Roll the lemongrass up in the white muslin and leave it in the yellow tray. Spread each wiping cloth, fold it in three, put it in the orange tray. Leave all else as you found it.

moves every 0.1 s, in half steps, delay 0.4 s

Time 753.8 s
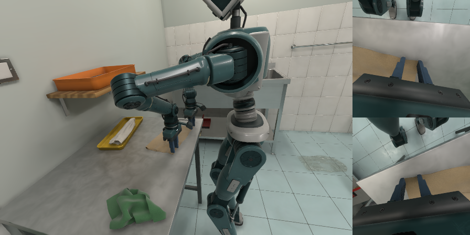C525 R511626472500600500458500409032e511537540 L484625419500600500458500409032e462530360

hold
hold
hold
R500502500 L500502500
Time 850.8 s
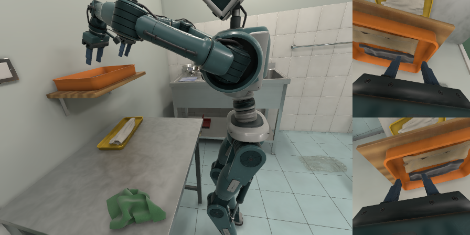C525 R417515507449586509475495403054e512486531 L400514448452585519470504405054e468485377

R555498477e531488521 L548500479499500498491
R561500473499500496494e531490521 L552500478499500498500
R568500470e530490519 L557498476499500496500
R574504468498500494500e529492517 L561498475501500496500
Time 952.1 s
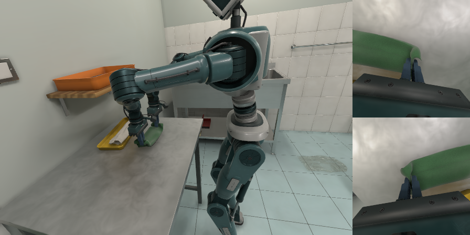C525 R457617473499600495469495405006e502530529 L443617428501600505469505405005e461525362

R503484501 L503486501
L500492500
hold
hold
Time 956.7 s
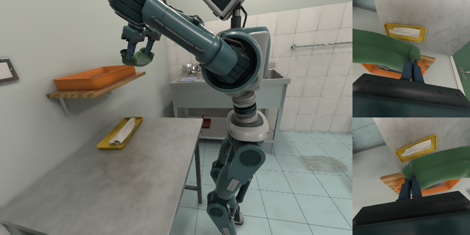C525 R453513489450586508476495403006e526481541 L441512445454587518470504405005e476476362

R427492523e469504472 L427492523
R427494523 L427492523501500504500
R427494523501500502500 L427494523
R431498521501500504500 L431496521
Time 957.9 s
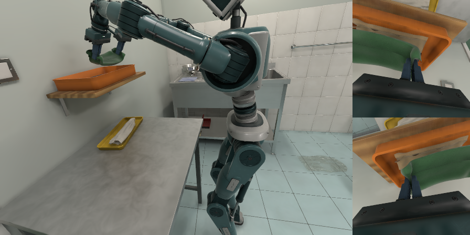C525 R410512502448585509476496403006e505488521 L397512458451585519470504405005e469486392

R481520506 L481522506
R487522505499500498500 L489522504
R492520503 L492520503499500498500
R496512501 L496512501
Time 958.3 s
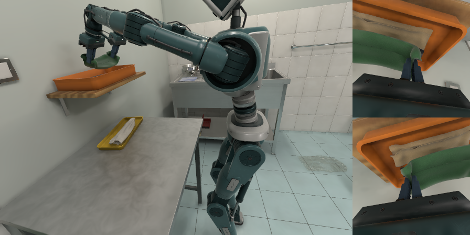C525 R401516504448585509476496403006e500492513 L389515460451585519470504405005e469491402

L500504500
hold
hold
hold
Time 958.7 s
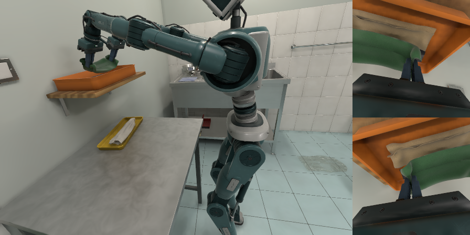C525 R399520505449586509476496403006e499494511 L386520461452586519470504405005e469494405

R500500500
R502502499 L500502500
R502508499 L502508499
R502514499 L502514499
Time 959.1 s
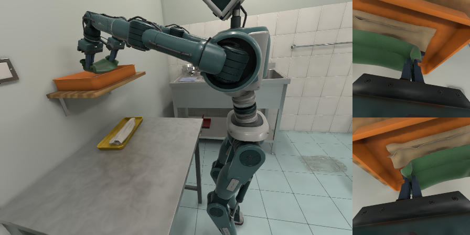C525 R399520505449585509476496403006e499494512 L387520461452586518470504405005e469494405

R502518499 L502518499
R503520497e505500513 L503520501
R504522499 L502522499502500499500
R502520499 L502522499
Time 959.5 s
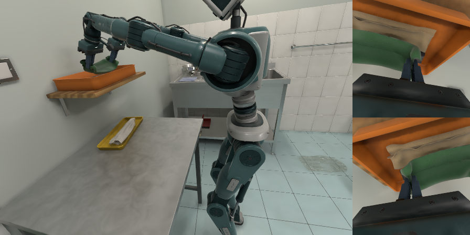C525 R399522505449585509476496403006e499495513 L387522461452586518470504405005e468494403

R498522501 L500522500
R496522499 L499522503
R494522502 L496522501
R494520502 L494520502
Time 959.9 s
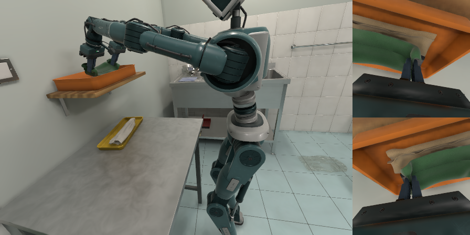C525 R400526505449585509476496403006e500496516 L387526460452586519470505405005e466496399

R492520503500502500500 L491522503
R491518503 L489520504
R489516504 L489516504
R491514503 L491512503
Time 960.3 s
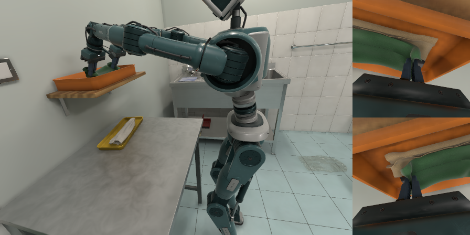C525 R399531505449585509476495403006e499498517 L386531461452586519470505405005e465498398

R492512503 L492510503
R494506502 L494506502
hold
hold
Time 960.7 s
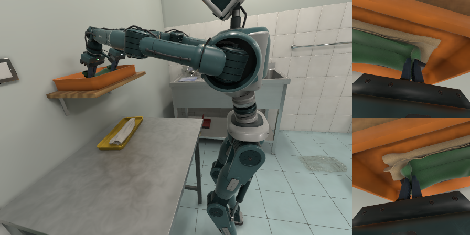C525 R397535505449586509475495403006e498500515 L384534461452586519470505405005e465501401

hold
R501500504500500500540 L498500494500500500540
R503500508500500500540 L499500490500500500540
R502500512500498500540 L497500486501500502540e493490479
R503500514500498500540 L497500486501500502540
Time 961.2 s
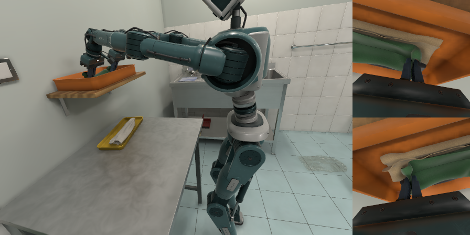C525 R396535506449585509475495403006e497501514 L383535462452586519470505405005e466501403

R506502517500500500534 L495500485500500500532
R505502515 L495502485
R505500515 L497502484
R505500513 L496502482
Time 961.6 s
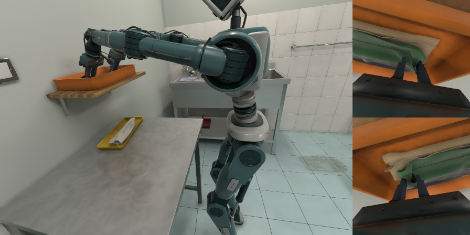C525 R396535508449586509476495403035e498501516 L383535459451585519470505405036e465500399

R504500511 L497500486
R501500510 L497500491
hold
hold
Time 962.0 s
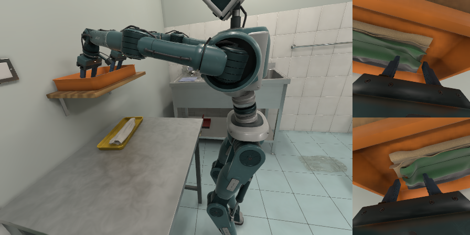C525 R398536511449585509476495403060e499501519 L382536456452586519470505405059e464500396

hold
R502494499 L502494499
R504486501 L502486499500498500500
R504478501 L504478499
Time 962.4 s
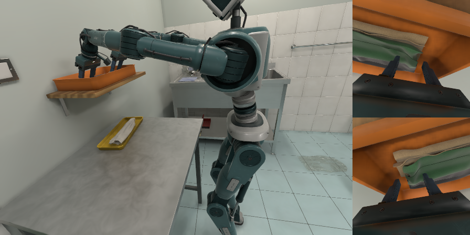C525 R398536512449586509476495403060e499501519 L382536455452586519470505405059e464500395

R504474499 L504474501
R502474495 L505474502
R503476490 L506474506
R502478487 L508476510
R501478485 L508478512
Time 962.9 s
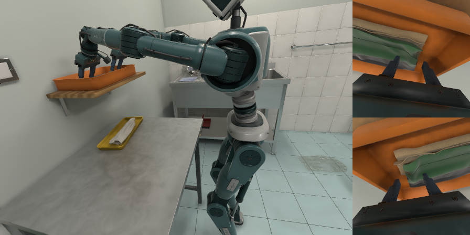C525 R398532512449585509476496403060e500499519 L382532454452586519471505404059e464498395

R500482487 L508482510
R501488491 L505486509
R501494496
hold
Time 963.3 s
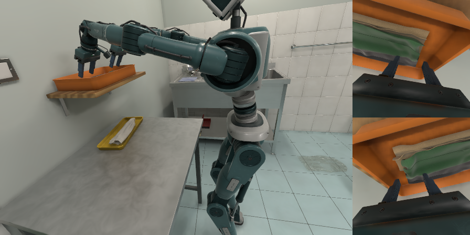C525 R399527510449585509476495403060e499497517 L384527456452586519471505404059e466496398

L500500500
R499500498
R499500498499500498492 L500500500500500500492
R497504497 L499504504
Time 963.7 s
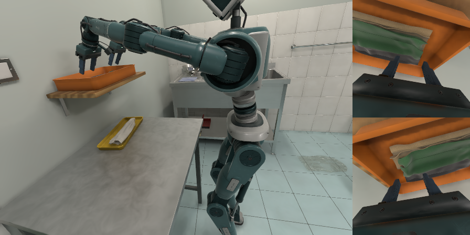C525 R399525509449585509475495403060e499496516 L385525457452586519471505404059e466496399

R493508492 L499508509500500500492
R489512487 L498514513500500500492
R489516485 L498516518
R489518485500498500500 L498518518500502500492
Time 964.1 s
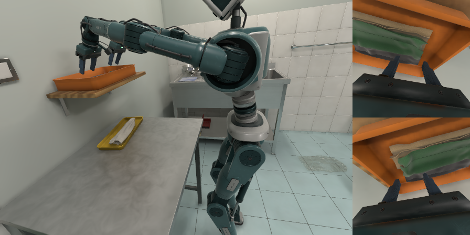C525 R399525509450586509475495403060e499496514 L385525458452586519471505404054e466496400

R487518487 L497520516
R489520491500500500492 L496522512498500501492
R490524495 L494524508
R491526499500500500492 L494526506500500500492
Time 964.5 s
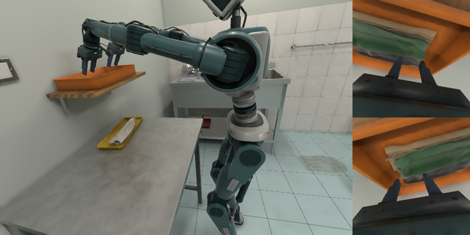C525 R397528506450586509476496403054e497498511 L384528461452586519471505404039e467498404

R493526498 L493524504
R493522498501500502492 L495518504500500500492
R496516499 L497514503
R498506501500500500492 L499508503500500500495
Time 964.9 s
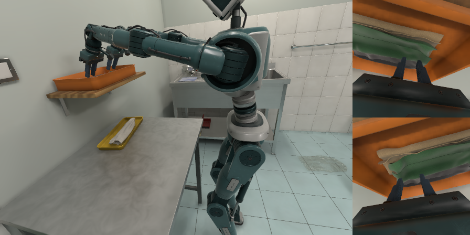C525 R395533504450586508476495403040e495501508 L383532463452586518471504405023e467501407

hold
R499500498500500500492
hold
R500500500500500500495
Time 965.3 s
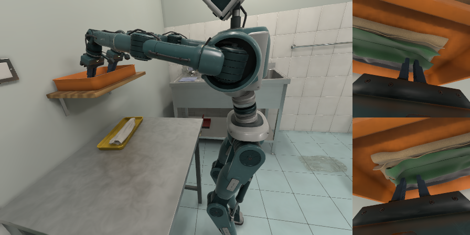C525 R393537504449586509476496403024e495503508 L382536464452586519470504405007e468503409

R501500502 L500500500
R502500506 L498500494
R504500511e506492513 L496500489
R506500519 L494500481
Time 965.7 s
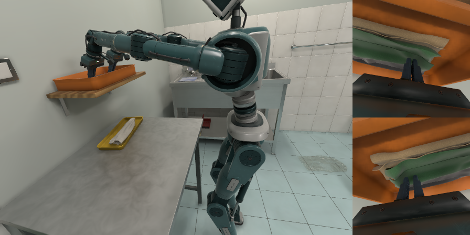C525 R393537504449586508476496403008e495503508 L382536464452586519470504405004e468503409

R508500523 L494502477
R507502525500502500500 L493502475
R508502529 L490500472e493490467
R508500531 L490500470e495490468
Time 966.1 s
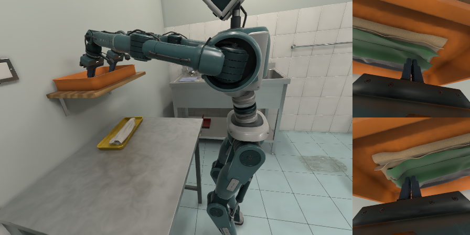C525 R394537505449586509476496403005e496502510 L382536462452586519470504405004e466503406

R510500530 L492500471
R510500528 L493500473500500500500
R509496526 L493494473
R509486520 L497486478
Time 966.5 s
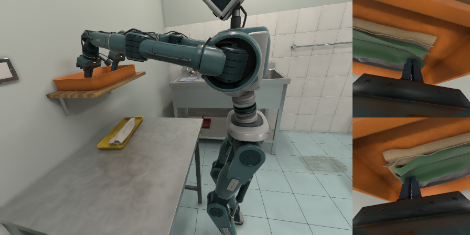C525 R395537511449586509475496403005e498502516 L380536456452586519470504405004e464501399

R510478511 L503478484
R510472503 L506472494
R508470497 L508472497
R506472494 L509474501
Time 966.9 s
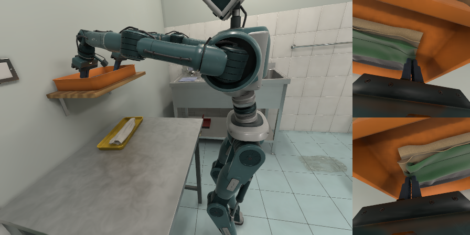C525 R397536517449586509475496403005e499501520 L379536450452586519471504405004e463500394

R504476494 L507476502
R502480495 L504482501
R503486497 L504486501
R502494499
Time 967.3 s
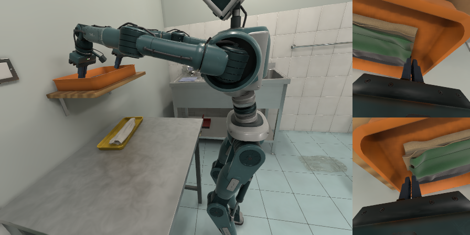C525 R399530518449586509475496403005e500499520 L380530449452586519470504405004e464497392

hold
R500500500 L500500500
hold
R502498499500500500540 L500498500500500500540
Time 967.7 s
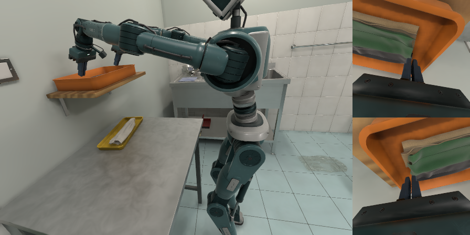C525 R400527517449586509475496403005e501497520 L381526449452586519470504405004e465496393

R506488500501500502540 L506488498500500500540
R515476499501500502540 L513476494500500500540
R525466500500498500540 L521464488500500500540
R532458500500498500540 L526460485500500500540
R539462504500500500540e533472533 L530462477500500500540e510470454
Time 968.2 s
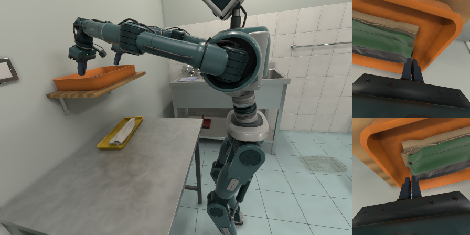C525 R400526517449586509475496403012e501497520 L381526449452586519471504405009e465495392

R545470508500500500537 L534472469500500500539
R553480512 L538478462
R553484512 L538484462
R544488510 L531488466
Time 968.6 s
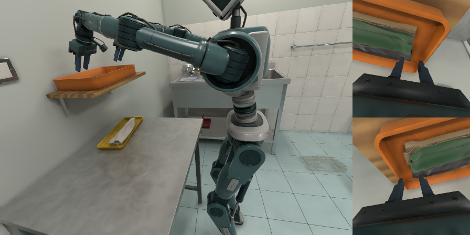C525 R406519517448585509476496403048e506492526 L386518447451585519471504405045e466490385

R532492508 L523492475
R519494506 L512494485
L504498494
hold
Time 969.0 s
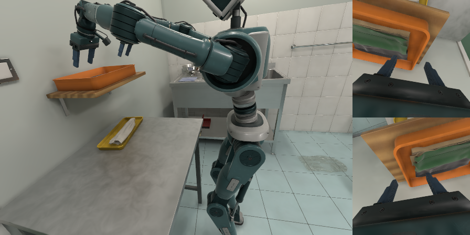C525 R416514519448585509476496403080e515490536 L394514439451585519471504404080e467487372

hold
hold
R517502494 L517500494
R537502490499500498500 L535500490499500498500
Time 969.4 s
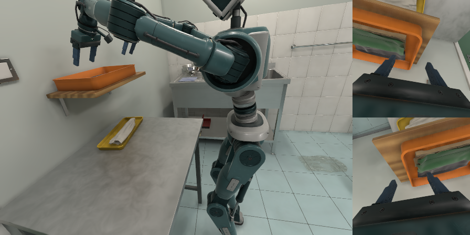C525 R420513521448585509476496403080e516489538 L396513436451585519471504404080e468486369

R551498487e534492524 L550500485e512490460
R556498483499500498500e536490526 L556500483501500497500e515488457
R564500482499500496500e539494529 L562500479501500496500e516490454
R571502480e541496528 L569500479e518492454
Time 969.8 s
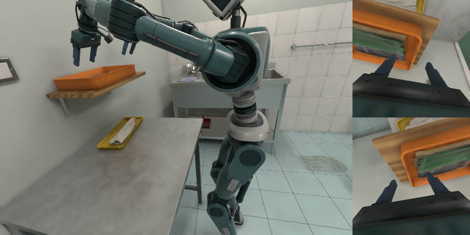C525 R422514520449585509476496403080e519489540 L398513436452586518471504404080e469486366

R579506477498500494500e544498529 L576504476498502494500e519494451
R583512476497500492500e543502528 L582508474497502492500e520498453
R585528475496500489500e539506527 L584526473498500488500e517504456
R583546476496500482500 L584546473497500484500e512510462
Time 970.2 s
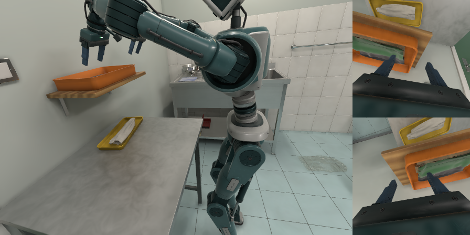C525 R434513516450586508476495403080e527488546 L411513432453586519471505404080e473484356

R581556479495500480500 L582558474494500481500
R581560479493500479500 L580560475493500479500
R579560477493502479500 L577558478495498479500
R573558479494506481500 L573558477495494480500
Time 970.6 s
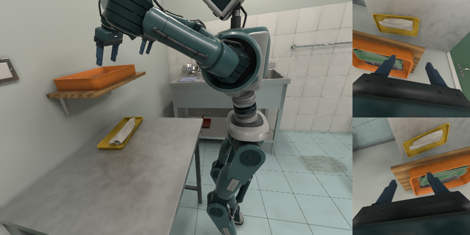C525 R452517512455589507475495403080e536489552 L428517426458589518471505405080e476485346

R554548484493516486500 L555550481499484484500e506508485
R533538491492526490500e510502505 L534540488502474489500
R523534492492532494500 L523532492503468490500
R519532494492536494500 L518532492503464490500
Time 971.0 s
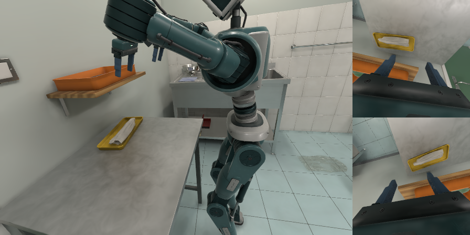C525 R470530507468595504473495404080e541494557 L445529422471595514472506404080e478489340

R517532494492536494500 L516532492504464492500
R517532494492536496500 L517532494504464492500
R517532494492538496500 L517532494504462492500
R517532494492538496500 L517532494504462494500e500500500
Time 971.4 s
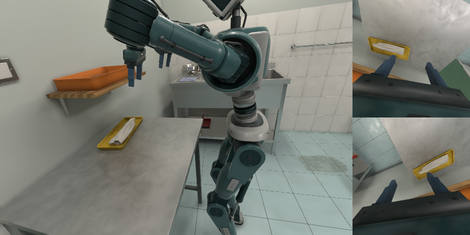C525 R477538505475597504454492411080e542495558 L453538419477597510493508401080e478490339

R517530494492536496500 L516532492504464494500
R517530494492536496500 L516530492506464492500
R516530492492536496500 L519530494506464492500
R514530493492534496500e500502500 L517528494504466492500
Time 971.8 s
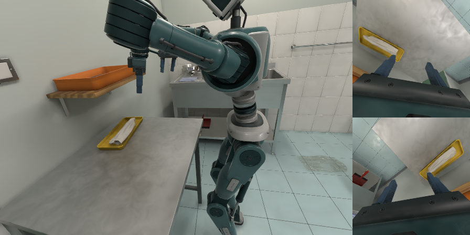C525 R481545504479598505432489428080e542496558 L456545418479598507521511403080e478491339

R513526495492530496500 L515526495502470495500
R513522495494528496500 L513524495502472495500
R513520495495524498500 L511520496502476495500
R509516495496520499500 L509516497502480495500e500498500
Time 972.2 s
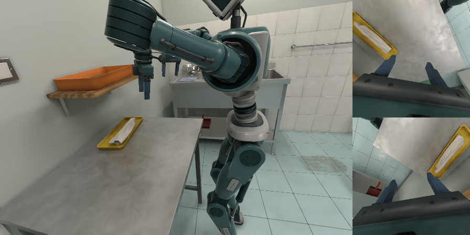C525 R484551503483598505415488449080e542498558 L460551416483598505546513412080e477492338

R508514497497516499500 L508514497503484497500
R506512498497512497500 L506510498501488497500
R504506499497506499500 L504508499501492497500
hold
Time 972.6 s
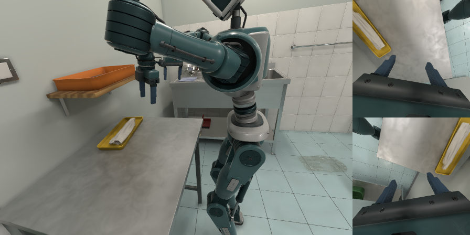C525 R487556502485599504406487468080e542499559 L463556415486599504563512423080e477493338

R500500500500500500500 L500500500
hold
hold
hold
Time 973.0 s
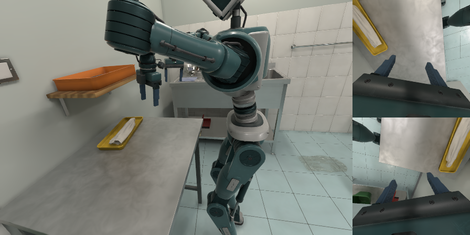C525 R488558501487599503404488475080e542499559 L464558415487599504569512429080e477493338

hold
hold
hold
hold
